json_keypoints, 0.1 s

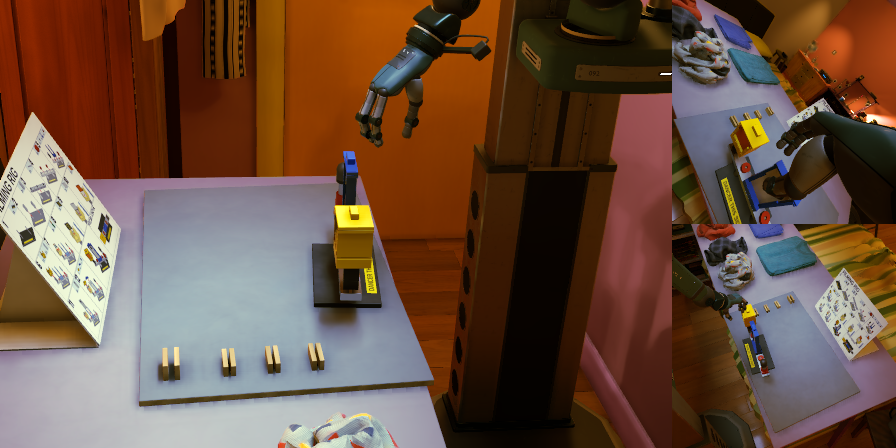R 247 -383 304, -1 -1 -100, 42 -91 1, 44, tips 15 17 124, 24 77 126, 7 76 125. Base. Camera 1665 -644 885, -88 11 -46, 11 99 4
{"arm": {"points": [248.1, -381.6, 423.8, 233.8, -354.2, 303.5, 260.8, -412.3, 304.1], "thumb": [14.5, 17.2, 124.4], "index": [24.2, 76.5, 125.5], "middle": [6.5, 76.1, 125.0]}, "base": [0.0, 0.0, 0.000]}

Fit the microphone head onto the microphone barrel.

{"arm": {"points": [258.7, -379.4, 426.7, 244.3, -351.4, 306.6, 272.4, -408.9, 306.9], "thumb": [14.6, 17.3, 124.4], "index": [24.2, 76.4, 125.5], "middle": [6.6, 76.1, 125.0]}, "base": [0.3, 0.0, 0.000]}
